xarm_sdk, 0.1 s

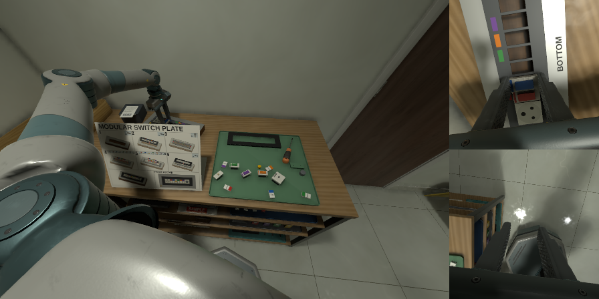R 404 -497 241, 0 1 -100, -94 -35 -1, 44. L 606 673 69, 0 1 -100, -99 -12 0, 45. Base. Head 27 50. Camera 122 34 664, 57 29 -77, 45 -89 0
right.set_servo_cartesian([404.3, -497.4, 240.8, -179.7, 0.2, -69.6])
right.set_gripper_position(295)
left.set_servo_cartesian([606.1, 672.9, 69.3, -179.8, 0.3, -83.0])
left.set_gripper_position(296)
base.move(0.0, 0.0, 0.0)
head.move(27.0, 49.9)

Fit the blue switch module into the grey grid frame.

right.set_servo_cartesian([404.7, -497.1, 240.9, -179.7, 0.2, -69.6])
left.set_servo_cartesian([605.9, 672.1, 52.9, -179.9, 0.3, -83.1])
left.set_gripper_position(230)
base.move(0.0, -0.1, 0.0)
